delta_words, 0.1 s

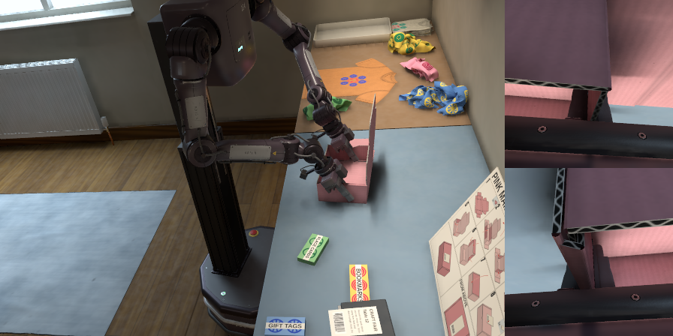R 167 994 1230, 52 84 -15, 29 0 96, 9. L 225 1004 1463, 47 87 -14, 28 1 96, 3. Base. Camera 1022, -9 56 82, 99 16 0

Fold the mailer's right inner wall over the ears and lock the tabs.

R down 18 away 1 tipright 1 close 3 L left 4 down 14 away 3 tipleft 1 close 2 B500500500
